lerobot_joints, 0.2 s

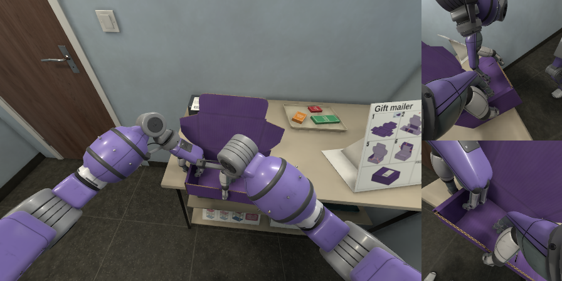R joints 54 17 -51 108 24 -105 59, 411 -18 859, -36 2 -93, 93 -5 -36, 68, tips 16 21 124, 21 105 125, 2 103 128, -12 107 122. L joints 57 31 -38 90 76 -82 -57, 466 98 868, 0 0 -100, 1 100 0, 15, tips 15 -32 125, 22 -61 124, 4 -63 127, -10 -38 59. Torso joints 469. Base. Camera 148 7 1358, 70 6 -72, 9 -100 0
{"right_j1.pos": 53.8, "right_j2.pos": 16.8, "right_j3.pos": -51.4, "right_j4.pos": 107.9, "right_j5.pos": 23.6, "right_j6.pos": -104.9, "right_j7.pos": 58.5, "right_grip.pos": 70, "right_thumb_x.pos": 15.7, "right_thumb_y.pos": 21.2, "right_thumb_z.pos": 124.3, "right_index_x.pos": 21.0, "right_index_y.pos": 104.9, "right_index_z.pos": 124.5, "right_middle_x.pos": 2.1, "right_middle_y.pos": 102.6, "right_middle_z.pos": 127.7, "right_ring_x.pos": -12.2, "right_ring_y.pos": 106.9, "right_ring_z.pos": 121.7, "left_j1.pos": 56.7, "left_j2.pos": 31.1, "left_j3.pos": -37.6, "left_j4.pos": 90.1, "left_j5.pos": 75.9, "left_j6.pos": -81.6, "left_j7.pos": -57.4, "left_grip.pos": 15, "left_thumb_x.pos": 14.9, "left_thumb_y.pos": -32.2, "left_thumb_z.pos": 125.0, "left_index_x.pos": 22.3, "left_index_y.pos": -60.7, "left_index_z.pos": 124.4, "left_middle_x.pos": 3.8, "left_middle_y.pos": -63.1, "left_middle_z.pos": 127.4, "left_ring_x.pos": -10.0, "left_ring_y.pos": -37.9, "left_ring_z.pos": 59.1, "t1.pos": 468.6, "forward.pos": 0.0, "left.pos": 0.0, "turn_left.pos": 0.0}

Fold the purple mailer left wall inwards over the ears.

{"right_j1.pos": 53.4, "right_j2.pos": 16.6, "right_j3.pos": -50.9, "right_j4.pos": 106.1, "right_j5.pos": 25.4, "right_j6.pos": -104.7, "right_j7.pos": 57.8, "right_grip.pos": 69, "right_thumb_x.pos": 14.8, "right_thumb_y.pos": 22.8, "right_thumb_z.pos": 124.1, "right_index_x.pos": 21.8, "right_index_y.pos": 105.9, "right_index_z.pos": 124.7, "right_middle_x.pos": 2.3, "right_middle_y.pos": 102.9, "right_middle_z.pos": 128.9, "right_ring_x.pos": -12.1, "right_ring_y.pos": 106.1, "right_ring_z.pos": 121.7, "left_j1.pos": 57.1, "left_j2.pos": 31.2, "left_j3.pos": -37.5, "left_j4.pos": 90.7, "left_j5.pos": 76.0, "left_j6.pos": -82.1, "left_j7.pos": -56.7, "left_grip.pos": 0, "left_thumb_x.pos": 17.6, "left_thumb_y.pos": -48.3, "left_thumb_z.pos": 120.2, "left_index_x.pos": 21.2, "left_index_y.pos": -52.7, "left_index_z.pos": 121.7, "left_middle_x.pos": 4.2, "left_middle_y.pos": -55.1, "left_middle_z.pos": 124.3, "left_ring_x.pos": -9.9, "left_ring_y.pos": -37.6, "left_ring_z.pos": 58.8, "t1.pos": 468.0, "forward.pos": -0.1, "left.pos": 0.0, "turn_left.pos": 0.0}
